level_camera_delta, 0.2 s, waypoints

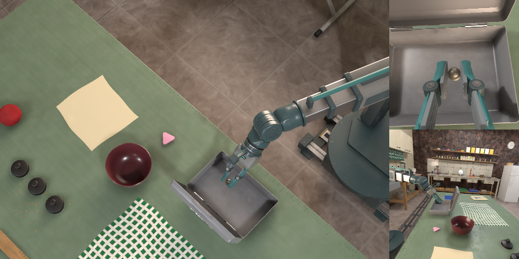R 59 1774 578, -49 72 -49, -71 0 70, 16. Camera 1877, -3 92 39, 100 3 0

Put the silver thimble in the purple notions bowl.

R400470540500498500496
